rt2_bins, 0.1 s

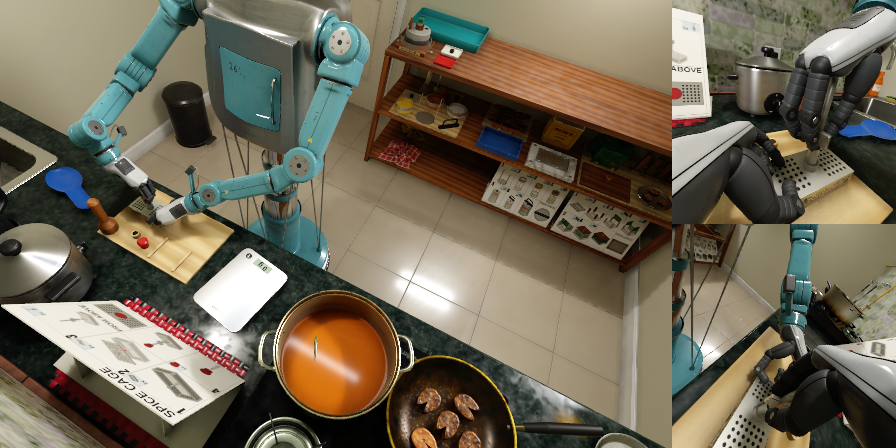R 433 -178 957, 0 -1 -100, 5 100 -1, 17, tips 15 29 125, 24 61 126, 6 62 126. L 431 -142 897, -9 -74 -67, -99 13 -1, 11, tips 18 -29 106, 17 -65 108, 6 -44 74. Base. Camera 828 612 1841, -55 -23 -80, -49 87 9

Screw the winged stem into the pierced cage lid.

0 128 128 128 127 128 91 233 128 129 128 128 127 128 128 127 128 128 128 128 128 128 128 220 128 128 128 128 128 128 128 128 128 128 128 128
